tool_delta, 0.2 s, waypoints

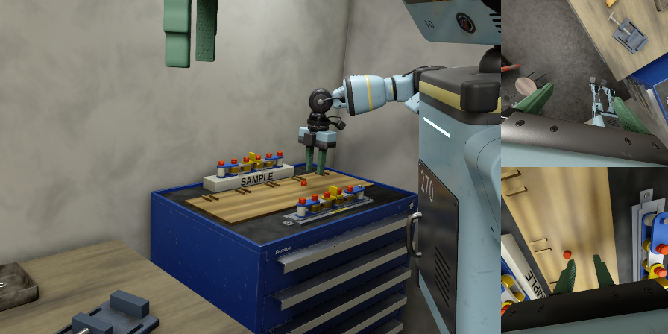R 217 384 1452, 0 100 -1, 67 -1 -74, 33. L -55 19 497, 0 100 0, 11 0 99, 110. Base. Camera 1418, 1 26 97, 100 -6 0

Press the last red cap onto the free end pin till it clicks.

R504460523501501500500 L500500499500500500500 B500500500
